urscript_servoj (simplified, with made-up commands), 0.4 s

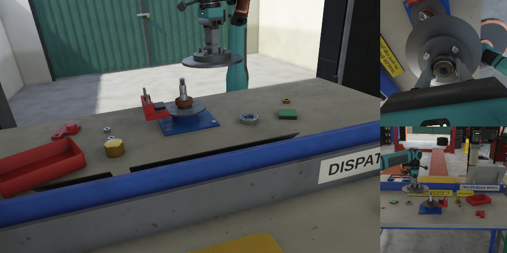R joints 45 -14 102 0 91 -123, 383 -321 222, 0 0 -100, -98 21 0, 54. Camera 1168 -785 371, -82 38 -42, 45 89 -8
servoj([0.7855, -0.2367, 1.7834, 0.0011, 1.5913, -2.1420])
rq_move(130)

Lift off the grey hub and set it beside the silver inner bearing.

servoj([0.6577, -0.3307, 1.9250, 0.0027, 1.5452, -2.0164])
rq_move(154)
